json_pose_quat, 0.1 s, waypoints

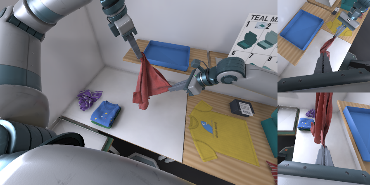R 525 -36 1164, 22 56 -80, 96 -25 9, 3. L 515 150 1340, 26 -32 -91, -79 -61 -1, 3. Base. Head 18 52. Camera 127 24 1593, 58 19 -79, 31 -95 0
{"right": {"position": [0.525, -0.036, 1.164], "rotation": [0.159, -0.742, -0.592, -0.273], "gripper": 0.003}, "left": {"position": [0.515, 0.150, 1.340], "rotation": [0.087, 0.878, -0.431, 0.188], "gripper": 0.003}, "base": [0.000, 0.000, 0.000], "head": [0.315, 0.909]}

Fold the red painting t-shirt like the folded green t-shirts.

{"right": {"position": [0.520, -0.066, 1.192], "rotation": [0.119, -0.730, -0.636, -0.221], "gripper": 0.000}, "left": {"position": [0.514, 0.155, 1.328], "rotation": [0.092, 0.834, -0.520, 0.162], "gripper": 0.000}, "base": [0.000, 0.000, -0.001], "head": [0.317, 0.906]}
